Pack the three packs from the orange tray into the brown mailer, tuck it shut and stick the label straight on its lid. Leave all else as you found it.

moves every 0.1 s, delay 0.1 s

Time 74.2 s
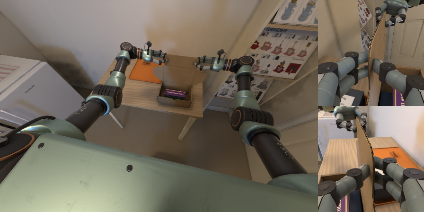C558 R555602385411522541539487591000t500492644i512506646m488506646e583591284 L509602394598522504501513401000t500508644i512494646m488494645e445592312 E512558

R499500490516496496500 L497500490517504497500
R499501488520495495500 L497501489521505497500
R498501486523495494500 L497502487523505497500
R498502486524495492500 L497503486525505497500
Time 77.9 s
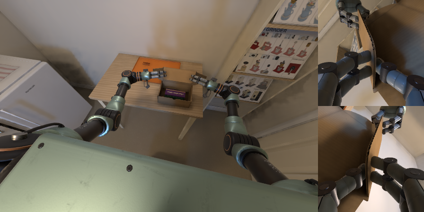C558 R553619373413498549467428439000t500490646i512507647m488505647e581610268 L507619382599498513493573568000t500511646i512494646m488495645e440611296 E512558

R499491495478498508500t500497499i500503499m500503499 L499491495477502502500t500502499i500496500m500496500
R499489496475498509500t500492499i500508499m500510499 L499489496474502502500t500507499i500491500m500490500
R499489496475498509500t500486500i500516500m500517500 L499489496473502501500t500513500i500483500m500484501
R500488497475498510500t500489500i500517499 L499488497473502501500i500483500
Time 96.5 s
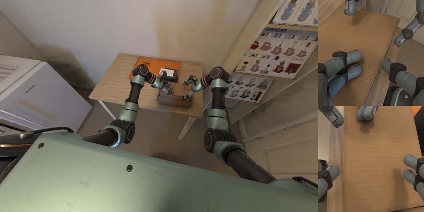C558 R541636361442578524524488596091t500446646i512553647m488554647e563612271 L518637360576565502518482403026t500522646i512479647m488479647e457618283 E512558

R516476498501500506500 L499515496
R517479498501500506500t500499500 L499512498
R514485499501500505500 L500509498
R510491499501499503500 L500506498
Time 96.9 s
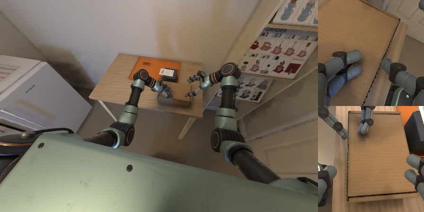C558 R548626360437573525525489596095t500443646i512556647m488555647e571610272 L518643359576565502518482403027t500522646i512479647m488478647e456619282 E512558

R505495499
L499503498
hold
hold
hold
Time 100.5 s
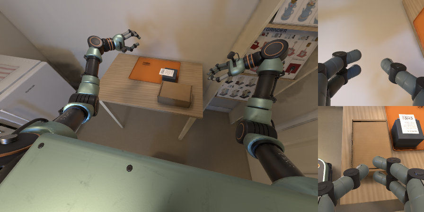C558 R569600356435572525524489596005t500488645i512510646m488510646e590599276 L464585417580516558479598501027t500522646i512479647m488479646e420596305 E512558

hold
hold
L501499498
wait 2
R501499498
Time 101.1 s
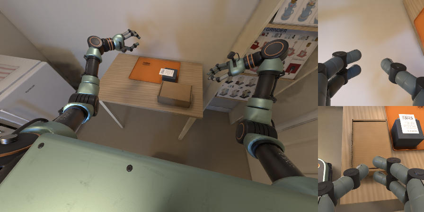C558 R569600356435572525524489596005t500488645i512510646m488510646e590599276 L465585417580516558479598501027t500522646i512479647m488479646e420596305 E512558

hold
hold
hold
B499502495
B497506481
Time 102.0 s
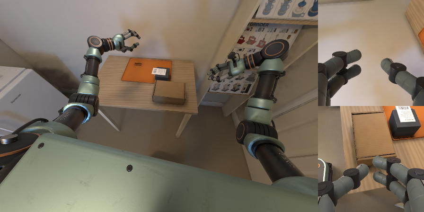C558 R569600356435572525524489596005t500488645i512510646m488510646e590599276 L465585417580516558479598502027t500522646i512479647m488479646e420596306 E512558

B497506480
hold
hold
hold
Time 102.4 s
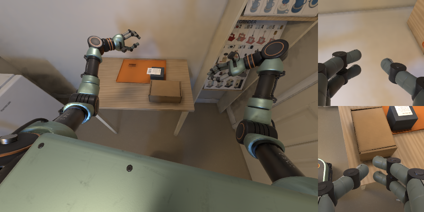C558 R569600356435572525524489596005t500488645i512510646m488510646e590599275 L465585417580516558479598501027t500522646i512479647m488479646e420596305 E512558

hold
hold
hold
hold
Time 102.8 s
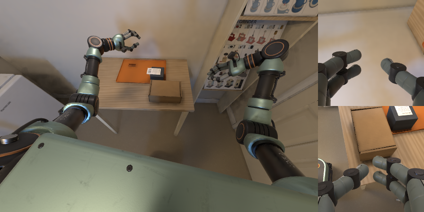C558 R569600356435572525524489596005t500488645i512510646m488510646e590599276 L465585417580516558479598502027t500522646i512479647m488479646e420596305 E512558

hold
hold
hold
R500501498 L500501498
R500506498e499506501 L500506498e502506502
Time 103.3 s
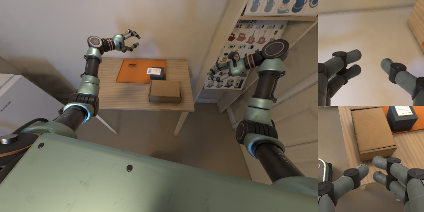C558 R569600356435572525524489596005t500488645i512510646m488510646e590599275 L465585417580516558479598501027t500522646i512479647m488479646e420596305 E512558

R500512499e500512502 L500512499e502512502
R500517499e499517502 L500517499e502517502
R500521499e499520501 L500521499e502519501
R500524499e499521500 L500524498e502521501
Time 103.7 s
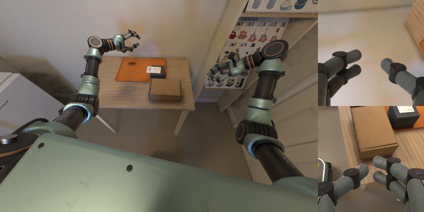C558 R569601356435572525524489596005t500488645i512510646m488510646e590601275 L465586417580516558479598501027t500522646i512479647m488479646e420597305 E512558

R500524499e499521500 L500523498e502521501
R500521499e499520501 L500520499e502519502
R500519498e500520501 L500519499e502519502
R500519498e500520501 L501519499e502520502
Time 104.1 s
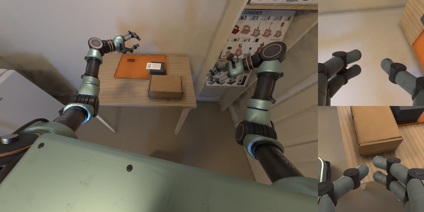C558 R569602356435572525524489596005t500488645i512510646m488510646e590601275 L464587417580516558479598501027t500522646i512479647m488479646e420598305 E512558

R500520499e500520501 L501520498e502520501
R500519499e500518502 L500518498e501519501
R500519499e500519501 L500518499e501519502
R500520499e500520501 L500519499e502519502
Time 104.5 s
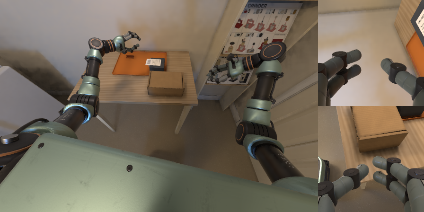C558 R569602356435572525524489596005t500488645i512510646m488510646e590601275 L465587417580516558479598501027t500522646i512479647m488479646e420598305 E512558

R500518499e500518502 L500518499e501519502
R500519499e500519501 L500520498e501520501
R500518499e500519501 L500518498e501519501
R500519498e500519501 L500519499e502519502
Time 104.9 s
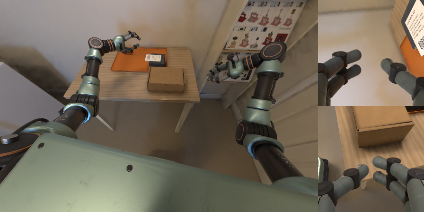C558 R569602356435572525524489596005t500488645i512510646m488510646e590601275 L465587417580516558479598501027t500522646i512479647m488479646e420598305 E512558

R500519499e500519501 L500519499e502519502
R501519499e500519502 L500518499e502519502
R500517499e500518502 L500516499e501519502
R500514499e500517503 L500514499e501518502
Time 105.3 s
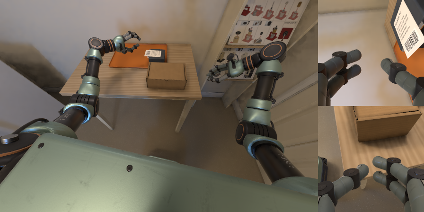C558 R570601356435572525524489596005t500488645i512510646m488510646e590601275 L465586417580516558479598501027t500522646i512479647m488479646e420597305 E512558

R500509499e500513503 L500509498e501513502
L500503498
R500500498
R500500498
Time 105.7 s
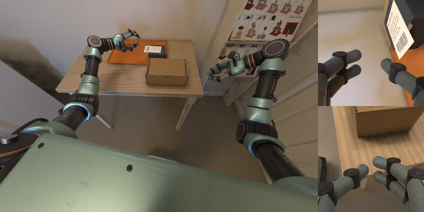C558 R569599356435572525524489596005t500488645i512510646m488510646e590599276 L465585417580516558479598501027t500522646i512479647m488479646e420596305 E512558

hold
hold
L502509501
L503519502
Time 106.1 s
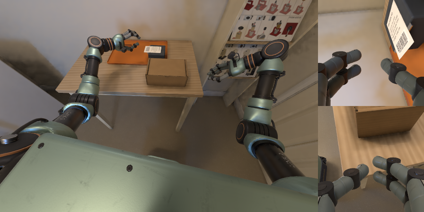C558 R569600356435572525524489596005t500488645i512510646m488510646e590599276 L465585417580516558479598502027t500522646i512479647m488479646e420596306 E512558

L504526503
L504527504
L506525505
L509523506
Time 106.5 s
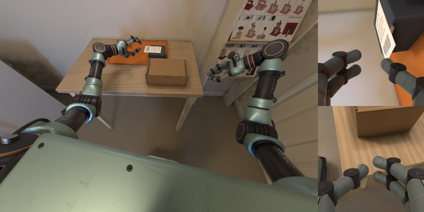C558 R569600356435572525524489596005t500488645i512510646m488510646e590599276 L466597419580516558479598501027t500522646i512479647m488479646e424597306 E512558

L512515508
L515508509500500500500
L515504509
L514503509
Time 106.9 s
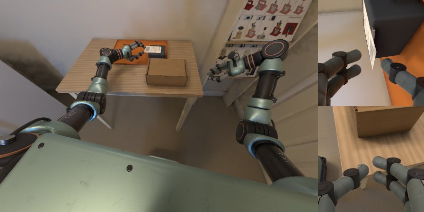C558 R569600356435572525524489596005t500488645i512510646m488510646e590599276 L472603423580516558480598502027t500522646i512479647m488479646e429594310 E512558

L511501507
L508500504
L504500501
hold
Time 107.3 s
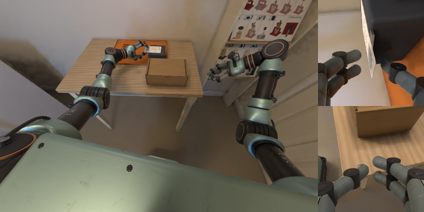C558 R569600356435572525524489596005t500488645i512510646m488510646e590599276 L476604426580516558479598502027t500522646i512479647m488479646e433591312 E512558

hold
hold
Lt500494500i500505500m500505500
hold
Lt500494500i500505500
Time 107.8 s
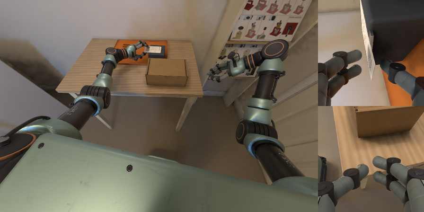C558 R569600356435572525524489596005t500488645i512510646m488510646e590599276 L476604426580516558479598502020t500518646i512482647m488482647e433591312 E512558

Lt500494500i500505500m500505500
Lt500494500i500505500m500505500
Lt500494500i500505500m500505500
Lt500494500i500505500m500505500
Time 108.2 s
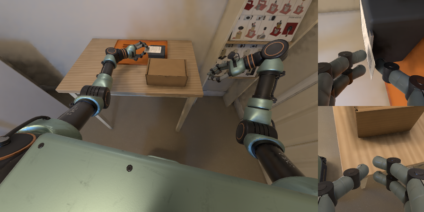C558 R569600356435572525524489596005t500488645i512510646m488510646e590599276 L476604426580516558479598502007t500511646i512487647m488487647e433591312 E512558

Lt500494500i500505500m500505500
Li500506500m500505500
Li500501500m500505500
Lt500498499i500503499m500501500
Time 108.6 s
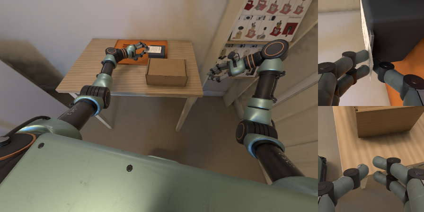C558 R569600356435572525524489596005t500488645i512510646m488510646e590599276 L476604426580516558479598502000t500507646i512490648m488492647e433591312 E512558

Lt500495498i500505498m500502499
Lt500492496i500508497m500504498
Lt500490495i500509496m500506497
R498498500 L499495499
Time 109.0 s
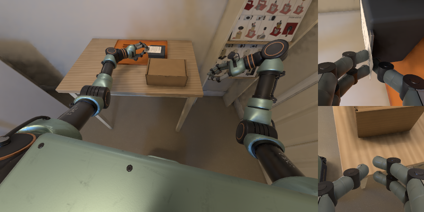C558 R569600356435572525524489596005t500488645i512510646m488510646e590599276 L476604426580516558479598502000t500506646i512490647m488492647e433591312 E512558

R495496502500499501500 L496490499
R490494505500498502500 L492485499t500492496
R486493507501497503500 L489482499i500507497
R482491509501497504500 L491479499
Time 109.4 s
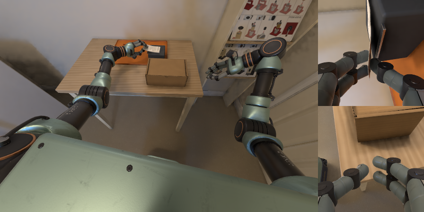C558 R566598358432570523522489597005t500488645i512510646m488510646e587598278 L473599426580516558479598501000t500505645i512492647m488492646e431590312 E512558

R480489510501496505500 L491474499m500507497
R479489511500496505500 L491471498i500506498
R478488512500496504500 L493469495500501500500
R477488512501496504500 L505473485
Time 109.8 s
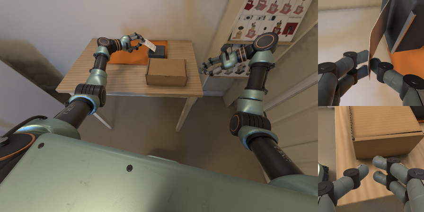C558 R556594364426565519517490598005t500488645i512510646m488510646e582593284 L470588426580516558479598502000t500505645i512492647m488492646e428588313 E512558

R478488510501496505500 L522484472500502500500
R478488510501496505500 L534492462
R478488510501496504500 L537494458501502500500
R477488510501496504500 L537496456
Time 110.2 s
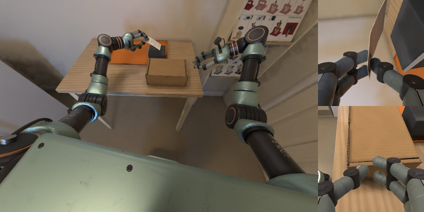C558 R546589368421560515511490599005t500488645i512510646m488510646e576587289 L482583412581517556479598502000t500505645i512492647m488492646e429601304 E512558

R477488510501497504500 L534496456501501499500
R478488509501497504500 L533498456501500498500
R481490507501498503500 L532500455
R484491505500498503500 L530503455500499499500
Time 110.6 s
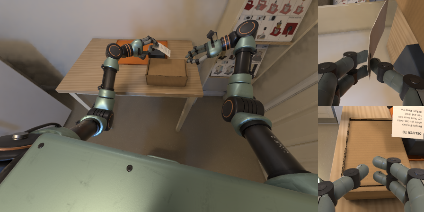C558 R537584373417555511507490599005t500488645i512510646m488510646e572582293 L497583393581515557480598503000t500505645i512492647m488492646e435613292 E512558

R489493504 L525507458500499500500
R492495502501499501500 L519509466500499501500
R495496501 L511507478
R497497501 L505504488499500501500
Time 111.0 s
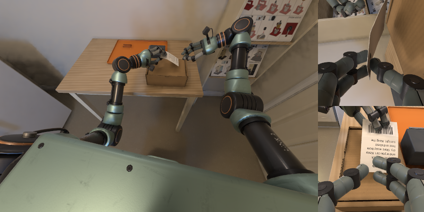C558 R533582374416553510505490599005t500488645i512510646m488510646e570579295 L505586379580515558480598502000t500505645i512492647m488492646e443621280 E512558

R498499500500500501500 L502502495
hold
R500499498500500500500 L500499499
hold
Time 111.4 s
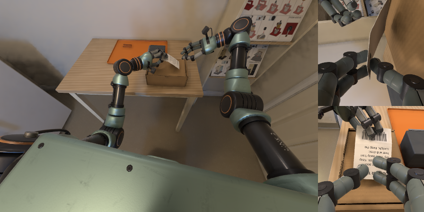C558 R532582375416553510505490599005t500488645i512510646m488510646e570579295 L505587378580516558479598501000t500505645i512492647m488492646e444622279 E512558

R498502499 L498501499500500501500
R494507499 L496507500501499503500
R490510499 L495510500501499506500
R488511499 L496509499501499510500
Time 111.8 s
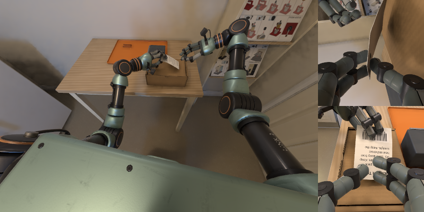C558 R530585375416553510505490599005t500488645i512510646m488510646e568580294 L504590378578520559474597502000t500505645i512492647m488492646e443622279 E512558

R487512500 L497506499501499513500
R488513500 L499505499501500514500
R488513499 L500505499501500514500
R489512499 L501504499500500512500
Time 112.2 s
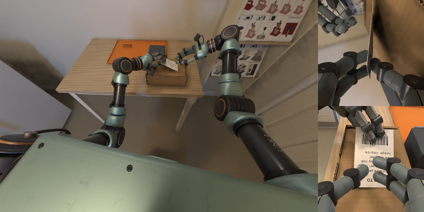C558 R525591375416553510505490599005t500488645i512510646m488510646e565583293 L503593378573534560456590503000t500505645i512492647m488492646e447621281 E512558

R490510499500501500500 L501502499500500509500
R493506499 L500501499500500506500
R496503499
L500499499
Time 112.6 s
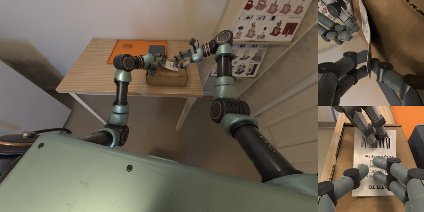C558 R521594375416553511506490599005t500488645i512510646m488510646e563585293 L503594378569541560447585503000t500505645i512492647m488492646e450620282 E512558

hold
hold
hold
R500503499
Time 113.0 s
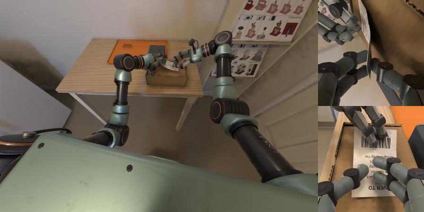C558 R521595375416553511506490599005t500488645i512510646m488510646e563585293 L503595378569541560447585503000t500505645i512492647m488492646e450620282 E512558

R500508499
R500511498
R500511498
R500509498
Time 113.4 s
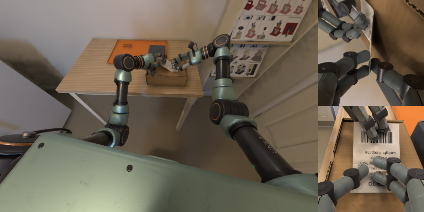C558 R521598375415552511506489599005t500488645i512510646m488510646e562586292 L503595378569541560447585503000t500505645i512492647m488492646e450620282 E512558

R500512498
R500512499m500500501
hold
hold
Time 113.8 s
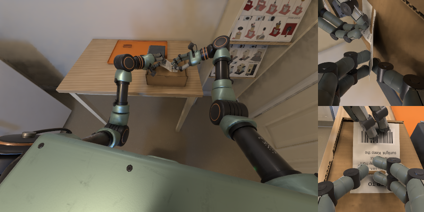C557 R521598376415552512506487599005t500488645i512510646m488510645e563587293 L503595379569540560448585503000t500506645i512492647m488492646e450620283 E512558

Rm500501502 L500499500500500503500t500496499i500503499m500504498
L500499500500499505500t500501500i500501500m500501500
L500498500500498506500t500502500i500498500m500498500
Rm500501503 L499499500500498506500t500503500i500497500m500497500
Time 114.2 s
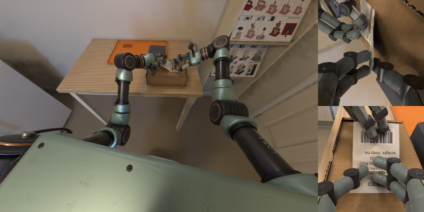C557 R521598376415552512506487599005t500488645i512510646m488510646e563587293 L503594379566544561442582503000t500507646i512492647m488492646e453619283 E512558

Rm500502503 L500498500501499506500t500503500i500495500m500495500
L499498500501499505500t500508499i500493500m500492500
L498498500500498505500t500509499i500495500m500495500
L496499500500498505500t500508499
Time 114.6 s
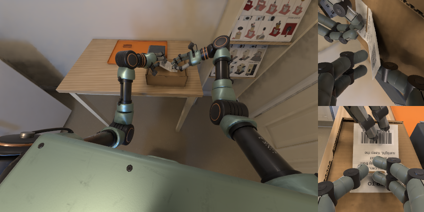C557 R521598376415552512506487599005t500488645i512510646m488509646e562587293 L503594379561549562436577502013t500516646i512486647m488485646e457618284 E512558

L494498500500497504500
Rm500503502 L491498500500497503500t500502499
L489498500500497502500
Rm500503502 L487498501501497502500t500500499
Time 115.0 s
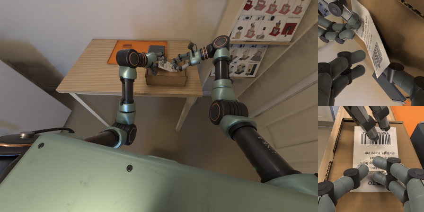C557 R520598376415551511506487599005t500488645i512510646m488510647e562587293 L501594378557552564433574499018t500519645i512485647m488485646e459618283 E512558

Rm500503502 L485498501501496503500
R502512499497500498500 L483498501500495504500t500499499
L484498501500495503500t500499499
Rm500501500 L487498501500496502500
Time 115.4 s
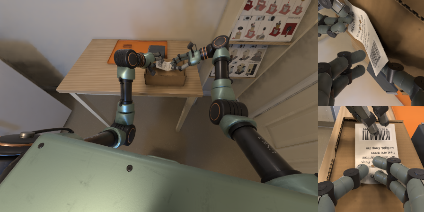C557 R520598376415551511505487599006t500488645i512510646m488512648e562586293 L497595379551553567431572496016t500518645i512485647m488485646e458619283 E512558

R504513499 Lt500499500
hold
Rm500499500
hold
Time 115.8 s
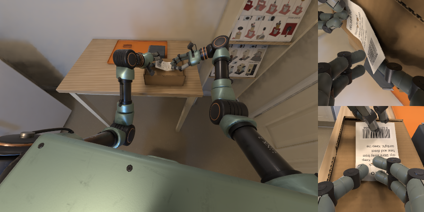C557 R520598376415551511505487599006t500488645i512510646m488513647e562586293 L496595379550554568430571494015t500516645i512485647m488485646e457619283 E512558

R503511499
R503504499m500498499
R500498500 L499500500500500501500
R492495501498500501500m500497499
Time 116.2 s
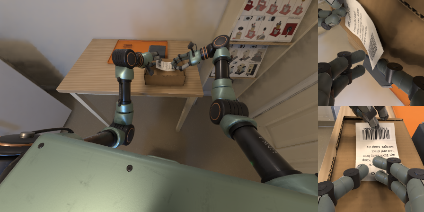C558 R521598376415552510505489599006t500488645i512510646m488512647e563586292 L495594379549554568430571494015t500517645i512485647m488485646e457618283 E512558

R482495500499499503500 L501499499
R477496499500499503500
R479500499500499503500
R488506500
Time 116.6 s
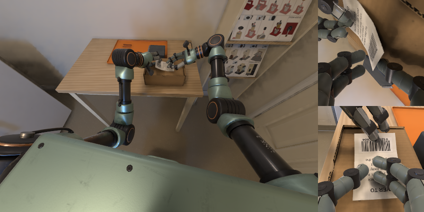C558 R512597376413549508504490599005t500488645i512510646m488510646e558585293 L495594378549554568429571494015t500517645i512485647m488485646e457618283 E512558

R495510500
R499510499m500501500
R500513498m500502501
R500513498 L500500500501502503500
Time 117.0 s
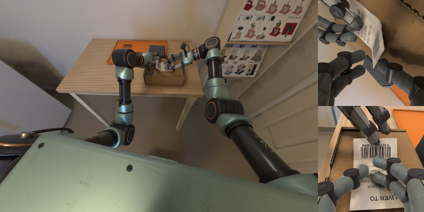C557 R511598377412547509504488599005t500488645i512510646m488510645e558585293 L495594379549554568429571494015t500517645i512485647m488485646e457619283 E512558

L500501500503504506500
Rm500501502 L500501500504505508500
Rm500502502 L499501500504505510500
Rm500502503 L499501500504506511500
